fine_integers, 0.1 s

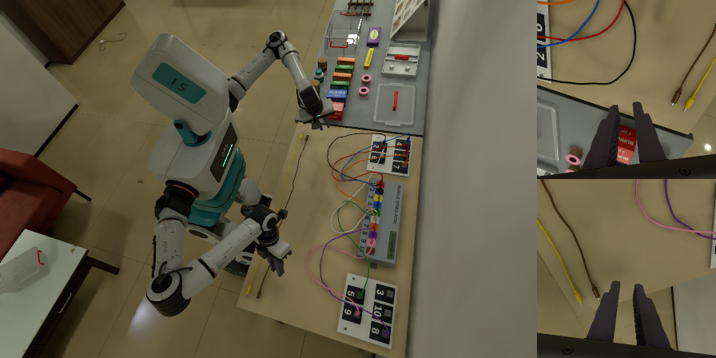R 392 -307 139, 10 -31 -94, 90 -38 23, 20. L 429 331 138, 14 32 -94, -91 -34 -25, 20. Base. Camera 594 -500 1129, -28 45 -85, 95 28 -17
39185,-30677,13936,23693,15178,-1177,1952,42892,33136,13810,-23177,15554,906,1952,0,0,0

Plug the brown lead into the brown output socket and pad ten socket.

36188,-33874,12400,22497,16052,-2864,1952,38953,33960,12274,-21946,16412,2587,1952,0,3,1
